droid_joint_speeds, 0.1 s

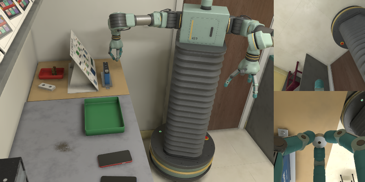R joints 102 44 107 126 77 77 -100, 44 -563 86, 0 -1 -100, 3 100 -1, 16, tips 0 -16 147, 14 8 146, -14 8 146. L joints 98 36 -86 91 -126 122 -77, 533 198 257, 0 0 -100, 0 -100 0, 142, tips 0 82 147, 71 -41 147, -71 -41 147. Torso joints 478. Base. Camera 1713 -145 929, -83 -13 -54, -18 98 3

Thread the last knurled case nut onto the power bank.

[0.16, -0.30, -0.20, -0.18, -0.34, 0.02, -0.13, 0.99, 0.000, 0.000, 0.000, 0.000, 0.000, 0.000, 0.000, 0.000, 0.000, 0.00, 0.00, 0.00, 0.00, 0.00, 0.00, 0.00, 0.00, 0.000, 0.000, 0.000, 0.000, 0.000, 0.000, 0.000, 0.000, 0.000, 0.001, 0.000, 0.000, 0.00]
